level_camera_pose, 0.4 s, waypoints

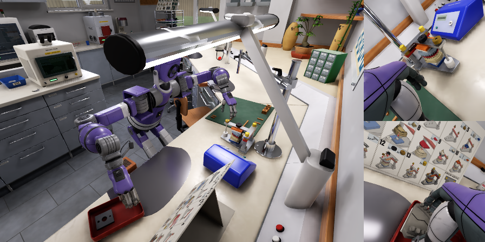R -215 625 422, 0 100 1, 51 0 -86, 54, tips 15 14 124, 23 85 126, 6 79 125, -10 43 56. L 289 599 1007, 0 100 0, -48 0 88, 75, tips 15 -1 125, 24 -92 126, 6 -92 126, -10 -40 66. Base. Camera 690, -1 54 84, 100 2 0
R446656356500600501551500414054t500500500i500500500m500500500r500500500 L572650502500600500452500588075t500500500i500500500m500500500r500500500 B500500500

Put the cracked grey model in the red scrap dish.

R442656351500600500550500414039t502530493i499484499m500486497 L573650502500600500452500588075r500500499
